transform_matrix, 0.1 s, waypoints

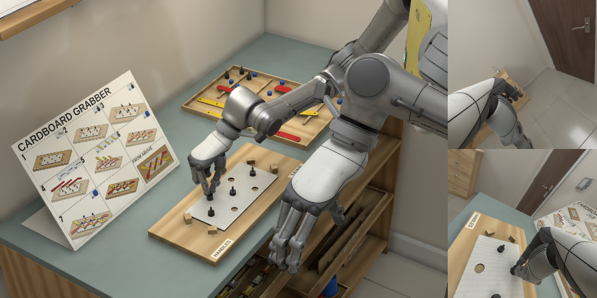R 561 -113 57, 5 5 -100, 81 58 7, 0, tips 17 39 134, 18 55 136, 7 48 68, -11 46 60. L 325 507 480, 0 -1 -100, -64 -76 1, 104, tips 9 10 133, 25 -112 135, 6 -113 135, -11 -113 131. Base. Camera 345 1254 1159, 10 -81 -58, -99 -10 -4
right matrix: -0.584 0.811 0.047 0.561 0.812 0.582 0.047 -0.113 0.011 0.066 -0.998 0.057; gripper: 0.000; thumb: 0.017 0.039 0.134; index: 0.018 0.055 0.136; middle: 0.007 0.048 0.068; ring: -0.011 0.046 0.060
left matrix: 0.765 -0.644 -0.002 0.325 -0.644 -0.765 -0.006 0.507 0.002 0.006 -1.000 0.480; gripper: 0.104; thumb: 0.009 0.010 0.133; index: 0.025 -0.112 0.135; middle: 0.006 -0.113 0.135; ring: -0.011 -0.113 0.131
base: 0.000 0.000 0.000

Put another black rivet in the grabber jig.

right matrix: -0.583 0.810 0.053 0.561 0.812 0.582 0.036 -0.112 -0.001 0.064 -0.998 0.052; thumb: 0.018 0.051 0.130; index: 0.020 0.043 0.131; middle: 0.007 0.048 0.069
left matrix: 0.763 -0.646 0.003 0.325 -0.646 -0.763 -0.003 0.508 0.004 0.000 -1.000 0.479
